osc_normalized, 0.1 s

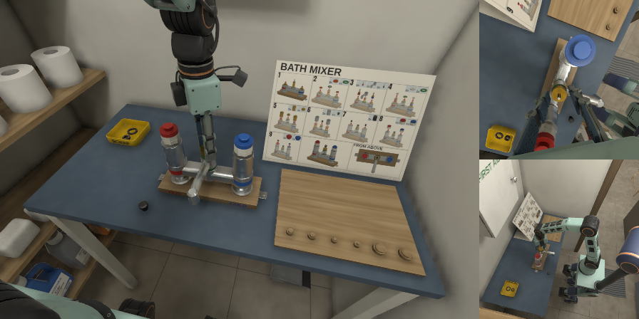R 446 -66 161, 0 -1 -100, -83 -56 1, 46. Base. Camera 62 -217 528, 69 12 -71, 19 -98 2

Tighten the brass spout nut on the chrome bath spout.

[0.000, 0.000, 0.000, 0.000, 0.000, 0.000, 0.34, 0.000, 0.000, 0.000]
